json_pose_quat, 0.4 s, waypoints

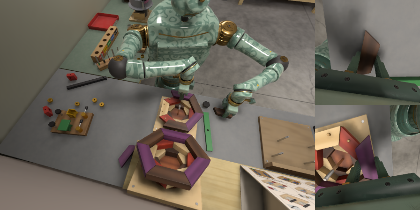R 396 -11 106, 1 0 -100, -96 27 -1, 37. L 475 235 25, 1 -1 -100, 94 -33 1, 36. Base. Camera 852 -160 790, -50 2 -87, 4 100 -1
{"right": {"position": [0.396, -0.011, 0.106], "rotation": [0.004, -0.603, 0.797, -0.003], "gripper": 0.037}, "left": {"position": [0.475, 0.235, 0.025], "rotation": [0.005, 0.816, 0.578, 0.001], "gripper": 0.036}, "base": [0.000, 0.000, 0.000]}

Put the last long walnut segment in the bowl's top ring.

{"right": {"position": [0.399, -0.013, 0.114], "rotation": [-0.002, -0.604, 0.797, 0.000], "gripper": 0.050}, "left": {"position": [0.465, 0.223, 0.082], "gripper": 0.027}, "base": [0.000, 0.000, -0.001]}
